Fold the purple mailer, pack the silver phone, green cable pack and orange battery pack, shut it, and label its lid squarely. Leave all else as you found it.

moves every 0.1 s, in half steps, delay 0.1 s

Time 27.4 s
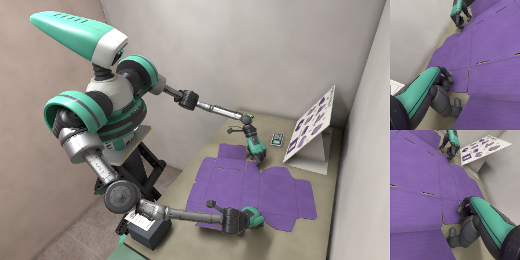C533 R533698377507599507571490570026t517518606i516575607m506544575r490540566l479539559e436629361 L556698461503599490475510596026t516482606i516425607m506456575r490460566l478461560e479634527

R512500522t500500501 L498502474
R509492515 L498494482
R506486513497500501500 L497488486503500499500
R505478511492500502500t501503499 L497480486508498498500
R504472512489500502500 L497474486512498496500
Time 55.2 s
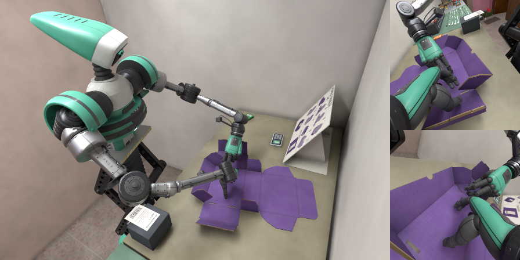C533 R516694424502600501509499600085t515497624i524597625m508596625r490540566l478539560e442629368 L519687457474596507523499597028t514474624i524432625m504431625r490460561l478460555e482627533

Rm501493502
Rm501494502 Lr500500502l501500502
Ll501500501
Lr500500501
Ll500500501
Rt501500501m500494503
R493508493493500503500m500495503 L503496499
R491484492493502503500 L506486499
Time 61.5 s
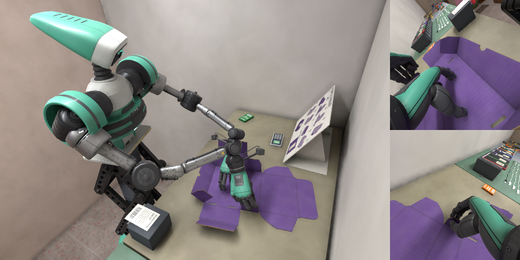C533 R541682392540592503481511402010t516537622i523562625m506562624r490540565l479539559e446635389 L518694432500600498544502590085t516503624i524403625m507404625r490460566l479461560e483632519

Lt499500501
hold
hold
R506506499 Lt499500500m496493502
hold
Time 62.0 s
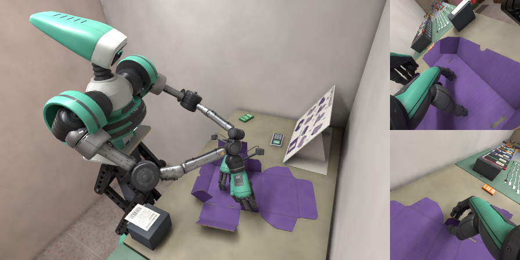C533 R541682392540592503481511402022t515529624i524565626m506565625r490540566l478539560e446635389 L518694432500600498544502590084t515503625i524403625m507404625r490460566l479461560e484632519

Lt500499500i500502500m499499501
R505502496 Lt500494501i500505501m499503501r500500498l500500498
Lt500489501i500506501m499506500r500500497l501500497
Lt500490501i500504501m499505501
Rt500506500i500494500m500495500 L502524504t500493501i500502501m499503501r500500497l501499497
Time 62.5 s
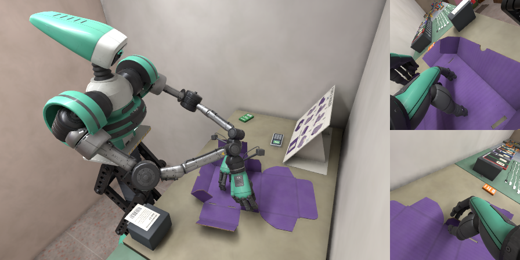C533 R541682392540592503481512402022t515529624i524565626m506565625r490540566l478539560e446635389 L518694432500600499544501590082t516502625i524405626m507405625r490460564l479461558e484632518

R503502499 Lt499495501m499502501r500500497
Ri500493499m500495500 Lt499498500i499501500m499501501l500500498
Rt500504500i500493499m500495500 Lt499497500r500499498l500499498
Rt500504500i500494500m500495500 Lt500494501i499503500m499503501r500499498
Rt500504500i500495500m500495500 Lt500495501i499502500m499502501r500499498l500499498
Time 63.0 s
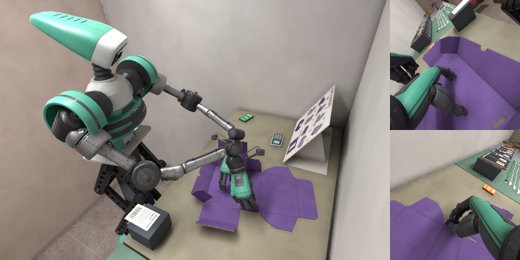C533 R541682392540592503481512402007t515535624i524556625m506558625r490540566l478539560e446635389 L518694432500600499544501590081t516502625i524405626m507405625r490459560l479460554e484631518

Rt500504500i500495500m500495500 Lt500497500i499501500m499501501r500499498
Rt500501500i500499500m500495500 Lt499498500i499500500m499500501r500499499
Rt500505498i499497499m500499499l501500499 Lt499499500r500500501l500500501
Rt501515495i498493497m500496497r500500497l501500498 Lt499500500i499499500r500500502l500501502
Rt502523490i497489495m499492495l501500497 Lm499499501r500501503l501501503
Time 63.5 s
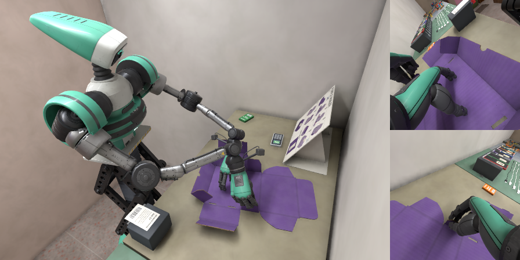C533 R541682392540592503481511402000t515538624i524553626m506553625r490540566l479539559e446635389 L518694432500600499544501590081t515502625i524405626m507405624r490459559l478459553e484632518

Rt503523490i497488495m499491495r500500497 Lt500501500r500501503l501501503
R503498499t503523490i496487494m499490495r500500497l501500497
R500492500501500503500i496486494r500500497 Lr500500502l500500502
R496488502499500504500i497486494r500500497l500500498
R493484503r500500497l500500498 Lr500500502
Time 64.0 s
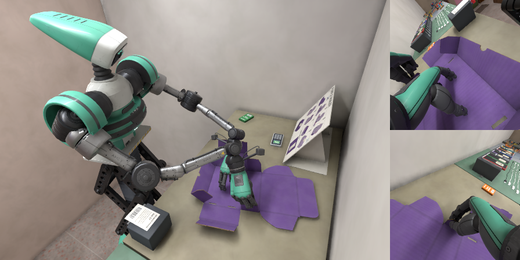C533 R540682392539592503481511403000t515540624i522553626m506552625r490540561l479539555e446635389 L518694432500600499544501590081t516502625i524405626m507405624r490459563l479460557e484632518

R488482504497502501500e494502487 Ll500500501
R482480505495502497500r500501497l500501498
R474482507492502490500
R466484511489502483500 Lt499502500i500498500
R459488511488502478500m499491495r499501499l500501499
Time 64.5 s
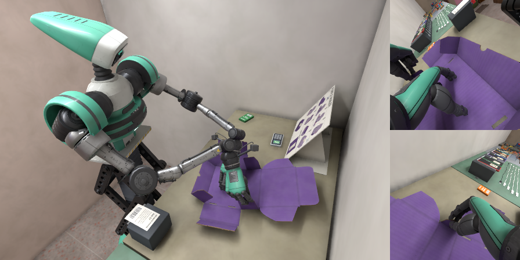C533 R535679393542591499480508402000t515539624i524552625m506552625r490541557l479540552e444637387 L518694432500600499544501590082t516502625i524405626m507405624r490460564l479460558e484632518

R454488515487504477500 Lt499502499
R453494512489504483500 Lt499499500i499500500m499500501
R457502515493504493500r500501499l500501499 Lt499494500i499502500m499503501r500500498l500500498
R463508512496502502500 Lr500500497
R469512511498502511500 Lt500496500m499502501l501499498
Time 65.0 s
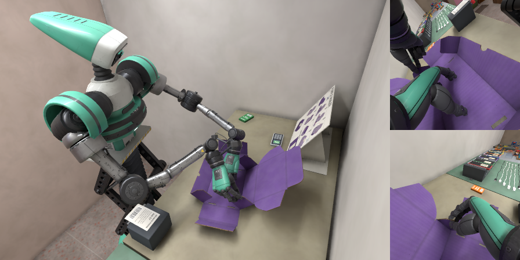C533 R525677396554583490478502403000t516539624i524552625m505552625r490542556l478542551e434644383 L518694432500600499545501589082t515502625i525405626m508405624r490459563l478460557e484632518

R476514508501502517500 Lt500497500i499501500m499501501r500500497l501499498
R483514508502502518500 Lt500498500r499499498
R489514505503500517500t500523490r500501500 Lt500499500i499500500m499500501r499499499
R494512501502500511500e506496502 Lr500500501l500501501
Re504496498 Lr500500502
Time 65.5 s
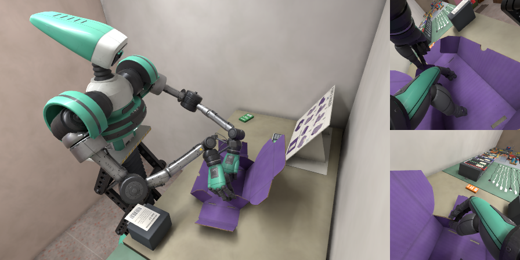C533 R521679398546588489477500403000t517539624i524552625m505552625r490543556l478542551e433645384 L518694432500600499544501590083t515502624i525404625m508404624r490459560l479459555e484632518

Lt499500500i499500500r500500502l500501502
R500510500 Lr500500502
L501522506r500500502l500500502
L502508508505498496500t500501500m499500501
Rt498523490m500492495 L501492513503498495500t500498500i499504500m499505501
L498470521501496491500t501489501i499509501m499510501l501500499
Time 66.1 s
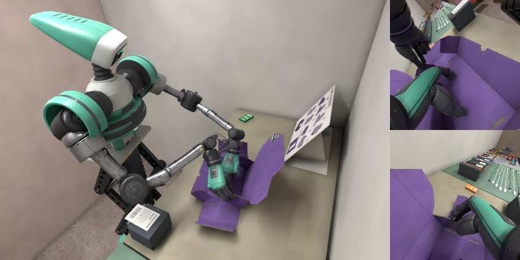C533 R520679398546588489476500403000t517540624i524552625m505552625r490543556l478542551e434645384 L518694432500600499544500590083t515502624i524404625m507403624r490459564l478460558e484632519

L496450528499494487500t501478501i499513501m499515500r500500497l501500498
L491438539495492482500t501470498i499516500m499516498
L488436547492492480500t499505499i500499499m500501500r500501503l500500503
L486434553489492476500t499510499i501499499m500501501
L486434553489492476500t499508500i501502500m501505501
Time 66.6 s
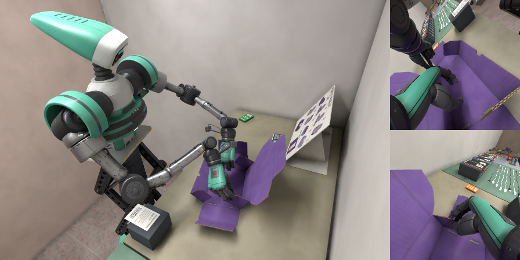C533 R521679398546588489476500403000t517540624i524552625m505552624r490543556l478542551e434645384 L517682440513599497539498592043t516478625i523420626m506420624r490460562l479461557e481628534

L482440553490490475500t500492499i500512500m500512500
L474450550489490473500t500488500i500512500m500512500
L461466551489490473500t500488500m500505500
L456478552489492476500t500497500i500505500m500503500
L456498548490492479500t500497500i500504500
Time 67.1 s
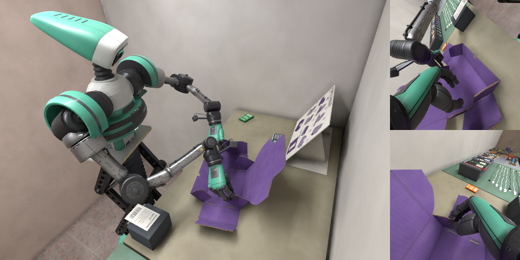C533 R521679398546588489476500403000t517540624i524552625m505552624r490543556l478542551e434645384 L512669453535593489531499595035t515479624i524428625m506430625r490460566l479460560e471619557

Rt497522490m500492496 L468510534494494484500t501494499i500504500m500504499r500500499l500500499
L483512515t501500500i500501500m500501500r500499500
L496504502499500497500t500497500i500502500m500502500
Lt499501500i500499500m500499500
Lm500499500
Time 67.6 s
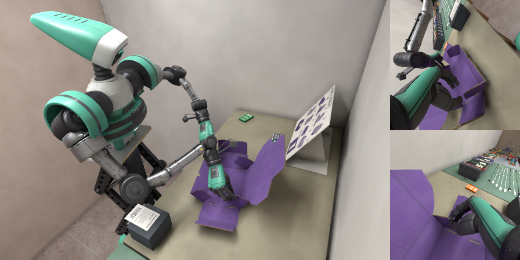C533 R521679398546588489476500403000t516540624i524552625m506552625r490543556l478542551e434645384 L505669460546588486527501596028t516475624i524432625m506433625r490460566l478460559e463612566

R499494502500500500500 Li500499500l500500501
hold
hold
Ri496486494m500494497
hold
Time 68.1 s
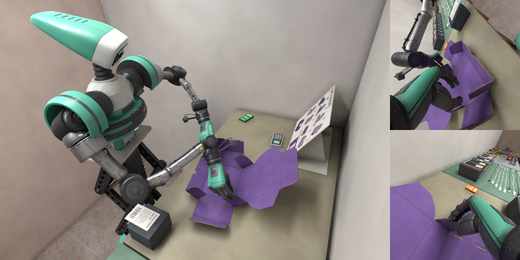C533 R521677398546588489476500403000t516540624i524552626m506552624r490543556l478542551e434645384 L506669460546588486527501596028t515475624i524432625m506432625r490459566l478461560e463612566

hold
R499512497501500503500 L507494493502500504500
R498522499499500504500 L517488482503502509500
R498526499 L508494491501502506500
L488510511497498493500
Rt501522490i495487494m498490495 L481528526496496488500
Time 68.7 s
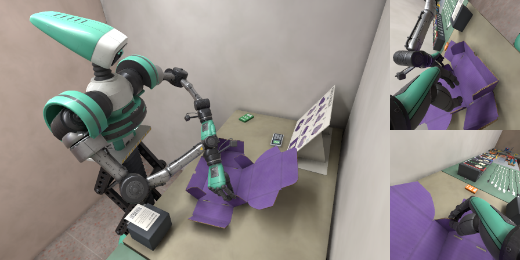C533 R520678398545588488476500403000t517541623i525553626m507553624r490543556l478542551e434644384 L507667458543589487528501596028t515475624i524432625m506432625r490459566l478460560e466614564

L490536519495496489500
L507540507497498493500
L518540498
L522534493
L516526494i500501500
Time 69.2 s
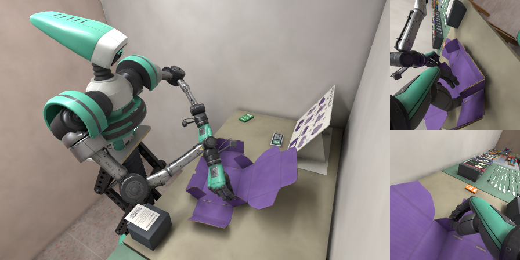C533 R520678398545588488476499403000t517542623i523554626m506553624r490543556l478542551e434645384 L506676461550585486525502597028t515475624i524432625m506432625r490459566l478460560e461613567

L509516497t500496500i500505500m500504500
L506506499
Lt500496500i500505500m500504500
Lt500496500i500505500m500504500
Li500505500m500504500
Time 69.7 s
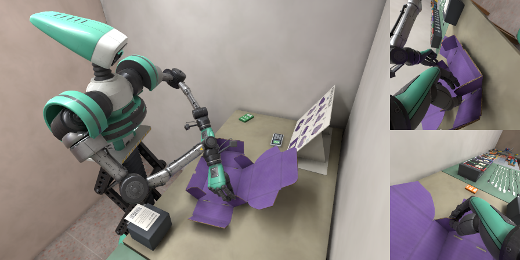C533 R520678398545588488476499403000t517542623i523554626m506554624r490543556l478542551e434645384 L508679461550585486525502597021t515472624i524437625m506436625r490459566l478460560e462616565

R500522500502500504500 Lt500496500i500505500m500504500
Lt500496500i500506500m500505500
Lt500496500i500506500m500505500
Lt500496500i500506500m500505500
Lt500496500i500505499m500505500
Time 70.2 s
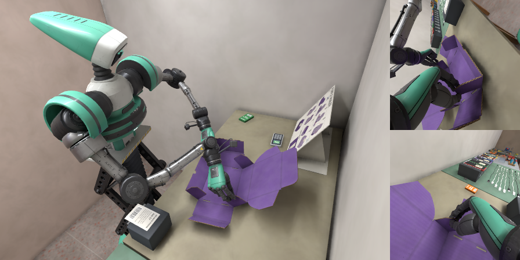C533 R520678398545588489476500403000t517542623i523554626m506554624r490543556l478542551e434645384 L508679461550585486525502597008t515466624i524445626m506442625r490459566l478460560e462616565

Lt500496500m500505500
Lt500495500i500502500m500504500
Lt501493498i499504499m500502499r500500499l501500499
Lt502484493i497510496m499506496r500500497l501500497
Lt503475488i495515493m499509493
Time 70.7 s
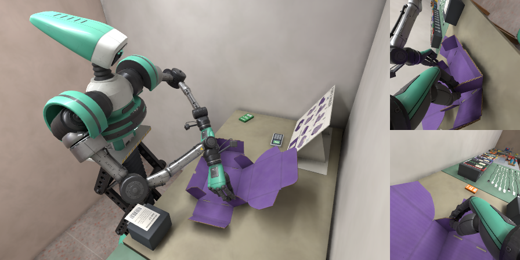C533 R520678398545588489476500403000t517542623i523554626m506554624r490543556l478542551e434645384 L508679461550585486525502597000t515462625i524448626m506449625r490459566l478460560e462616565

Li495515493r500500497l501500497
R499522502 Li496518492m500508496r500500497l500500498
R499522502499500504500t501523489i497484493m499488494 L506502499501500503500t504478490l500500498
R496520502495500508500t501524489 L511506498502500508500t502484494i501515494m499504499r500500497l500500498
R496518502488498511500 L517512497505500515500t501481492m498505498l500499498
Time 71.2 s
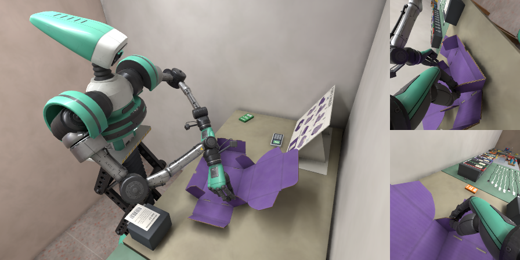C533 R520678398545588488476499403000t517542623i523554626m506553624r490543556l478542551e434645384 L508679460550585485525502597000t516460623i522449626m507453622r490459561l479460556e462616565

R498518503482496512500 L525514495508500524500t501478490i496515493m498505497r500500497l500499498
R501518503480496513500 L529516493511500531500t501477489i494515493m499506496l500499498
R499518504476496511500 L532518492510500535500t502477490i495516493r500499498l500499498
R497520505476494508500 L533518490511498538500i497518492m499506496l500499498
R494522506476494508500t501522489i495481492m500487493 L533520490511498538500i498519492r499499499
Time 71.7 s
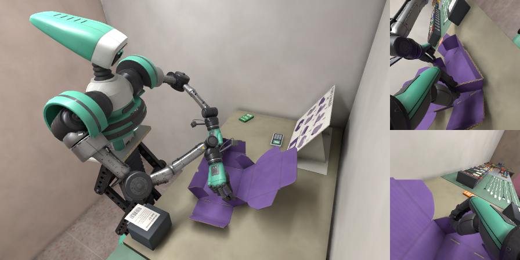C533 R520678398539589476478483404000t518543623i525555626m505554625r490543556l478542551e437643387 L513681459532594490525501597000t515459623i520448626m506454622r490459558l478459552e468619559

R491522506476494508500 L531522489511500538500
R489526505478494507500t499521490 L529524493512500537500t502478490i495518492r499499499
R488526504482494505500 L526526493510500533500
R486528503489496505500t499520490i497480492 L518522495508500524500
R486530500496498502500 L512516496506502516500
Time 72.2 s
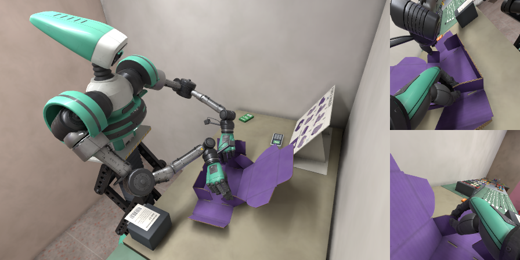C533 R518679399539583461484464408000t520545622i523557627m510554625r490543556l478542551e438643389 L518686457501600499524501597000t516459623i525449626m504456620r490458556l478458551e477625545

R488532500500500500500 L508510498
R488532500498500499500
R493534500497500498500 L504506501500500500500
R497536498497498498500
hold
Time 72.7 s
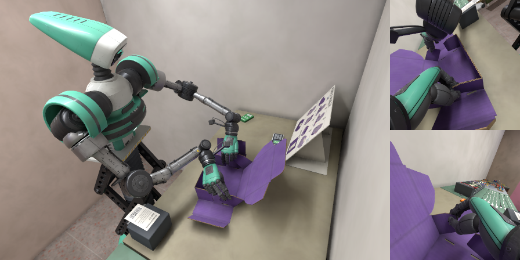C533 R515681399542580458482462409000t525547621i529559627m510554625r490543556l478542551e436645389 L519687456493600502525500597000t516459623i525449626m504456620r489458556l478458551e479626541

R502534494
R504532493
hold
L504506501t501480491i495516493m501504498r500499499
Lt500491496i498507497m500502499
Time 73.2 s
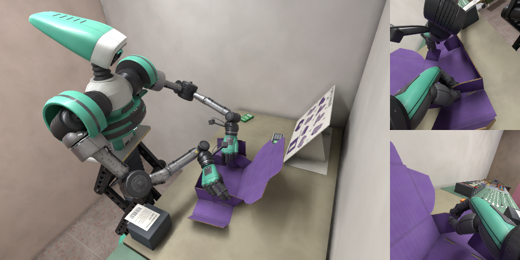C533 R514681400545579458482462409000t525547620i529559627m510555625r490543556l478542551e435645388 L519687456493600501525500597000t516459623i524449626m505456620r489458556l478458551e479626540

Lt501500500i502500500m499500500r500501500
Lt500501500i503499500m499499500r500501500
Lt500502500i501499500m500498500
Lt499502500i500499500m500497500
Lt499504500i500497500m499495501
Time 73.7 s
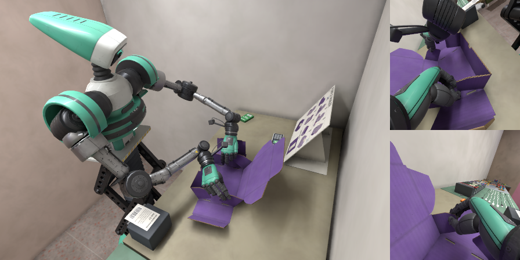C533 R514681400545579458482462409000t525547620i529559627m510555625r490543556l478542551e435645388 L519688457493600502525500597000t516461623i524447626m505455620r490458556l478458551e479626541

Lt499510500i500486500m499486503r500501502l500502504
Lt499515501i500484500m500480504r500501506l500501503
Lt500511501i499488499m501483503r500501505l501502506
Lm502490502l501501504
Lt500501500m502496501r500500502l500500503
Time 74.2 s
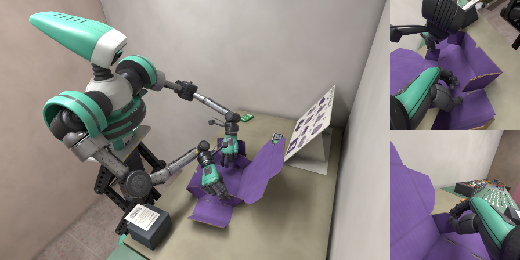C533 R514681400545579458482462409000t525547620i529559627m510555625r490543556l478542551e435645388 L519688457494600502525500597028t515475624i524431626m504434624r490460561l478460556e479626541

Lm501498501r500500502l500500502
Lr500500502
Lr500500502
L504484493r500500502l501500501
L504456491t500501500i500499500m500498500r500500502
L502424489496496499500t500507500i500494500m500493500
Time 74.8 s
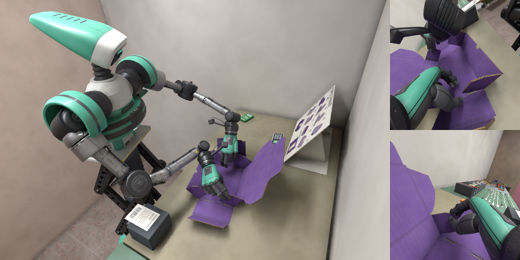C533 R514681400545579458482462409000t525547620i529559627m509555625r490543556l478542551e435645388 L519685456494600501525500597030t515475624i524430625m506431626r490460565l479461559e479626541

L503402492491490499500t500512500i500488500m500488500
L502392504482482498500t500511500e489460553
L506394520475476498500
L512416547469472496500
L520442571464468496500
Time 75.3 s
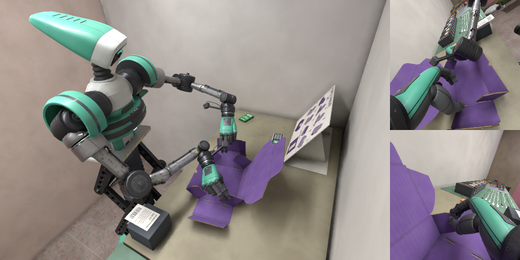C533 R514681400545579458482462409000t525547620i529559627m509555625r490543556l478542551e435645388 L519661458497599488512513598054t515487624i524419625m506419626r490460566l479461559e477618551

L531470595463468495500
L537490611464468496500
L539504612466468494500
L536514602467468495500
L529532576470470495500
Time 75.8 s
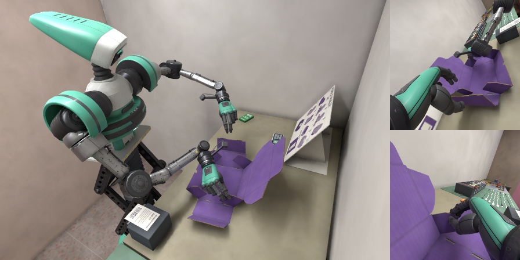C533 R514681400545579458482462409000t525547620i529559627m509554625r490543556l478542551e435645388 L525654481509590458488543590054t515488624i524418625m506419626r490460566l479461559e459604571

L521558545470470495500e466514511
L511582519474474495500e456580497
L502598504482480498500e448620480
L502590497491488499500e455616470
L502574494e470586469
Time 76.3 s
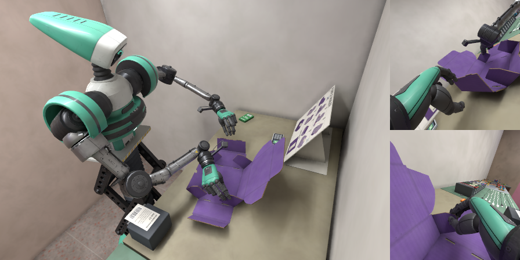C533 R514681400545579458482462409000t525547620i529559627m509554625r490543556l478542551e435645388 L528670488522579443472561574054t515488624i524418625m506419626r490460566l479461559e449612573

L505550496e485552476
L505524496e496522488
Le499504497
hold
hold
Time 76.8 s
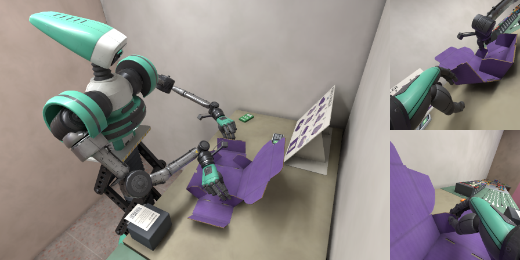C533 R514681400545579458482462409000t525548620i529559627m509555625r490543556l478542551e435645389 L528678488523579443471562573054t515488624i524418625m506419626r490460566l479461559e444624569

hold
hold
L507504497
L509504497
hold
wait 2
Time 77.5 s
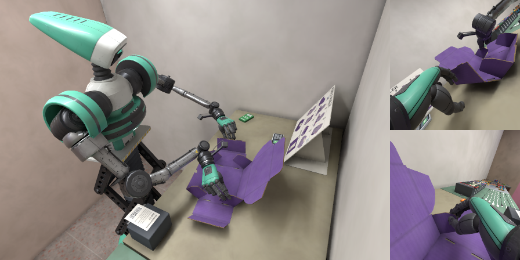C533 R514681400545579458482462409000t525548620i529559627m509555625r490543556l478542551e435645388 L528678488523579443471562573054t515488624i524418625m506419626r490460566l479461559e445624568

R505528492500502507500 L499480509508506496500t500493500i500506500m500506500e495484511
R509526494 L491456521517512489500t500488500i500511500m500512500e486464524
R512522493 L479432529527520482500t500488500i500512500m500512500e483436537
R509520494497500508500 L467424521533524479500t500496500i500502500m500502499
R509518494 L452426497535528475500t501488498i499506499m500505498r500500498l500500498
